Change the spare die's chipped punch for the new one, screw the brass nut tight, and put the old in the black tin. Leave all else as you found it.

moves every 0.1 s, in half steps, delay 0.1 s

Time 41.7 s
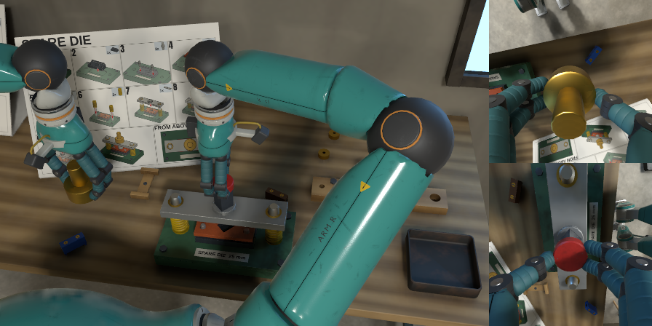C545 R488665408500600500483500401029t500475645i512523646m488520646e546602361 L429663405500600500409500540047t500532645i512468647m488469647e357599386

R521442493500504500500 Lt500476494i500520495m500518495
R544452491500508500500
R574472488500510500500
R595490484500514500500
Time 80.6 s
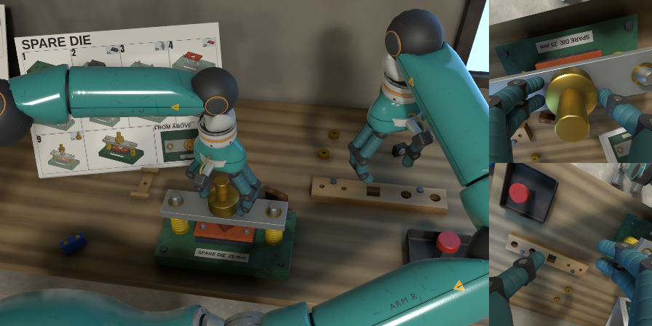C545 R555654402500600500405500470060t500461646i512538646m488537646e574630339 L488678408500600500409500541059t500539646i512463647m488463647e416613391

hold
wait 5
Lt500495500i500505500m500505500
hold
L500502500500502500500t500495500i500505500m500505500
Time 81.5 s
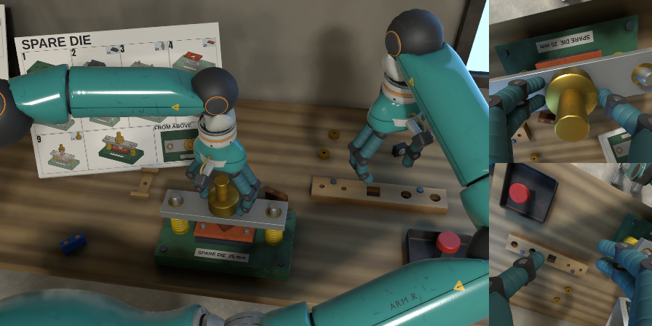C545 R555654402500600500405500470060t500461646i512538646m488537646e574630339 L488678408500600500409500541055t500537646i512465647m488465647e416613391

L500502500500506500500t500500499i500505500m500505500
L500500500500518500500t500501500i500505500m500505500
L500500500500534500500t500499500i500501500m500501500
L500500500500562500500t500489499i500505499m500506499
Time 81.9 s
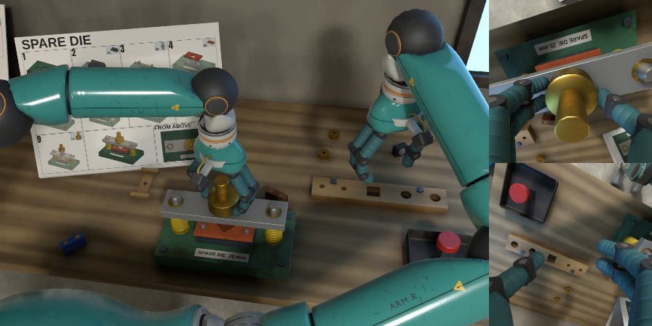C545 R555654402500600500405500470060t500461646i512538646m488537646e574630339 L488678408500600500413500550051t500537645i512469647m488469647e415613391

L500500500500586500500t500479495i500512497m500512497
L500500500500598500500t500473492i500518495m500518495
L500500500500600500500t500475493i500518495
L500500500500600500500t500475493i500520495m500520495
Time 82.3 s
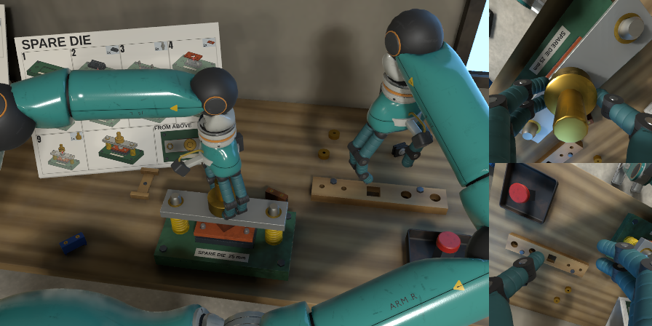C545 R555654402500600500405500470060t500461646i512538646m488537646e574630339 L488678408500600500460501592047t500534645i512469646m488469647e415617394

L500500500501600501500
L500500500503600500500
L500500500501600499500
L500500500500600500500
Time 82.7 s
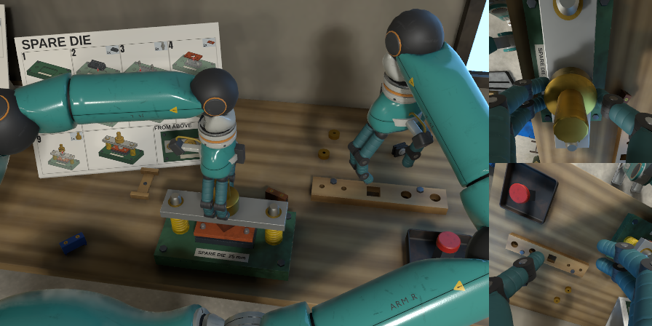C545 R555654402500600500405500470060t500461646i512538646m488537646e574630339 L488678408500600500534500594047t500534645i512469646m488469647e414620395

L500500500500600500500
L500500500500600500500
L500500500501602499500
L501500501501600499500
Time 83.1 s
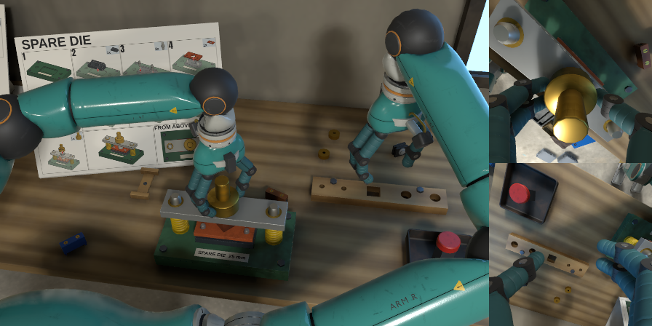C545 R555654402500600500405500470060t500461646i512538646m488537646e574630339 L488678408500600499589500545047t500534645i512469646m488469647e414624397

L501500501500598500500
L501500501500600500500
L501500501501602499500
L501500501501602499500
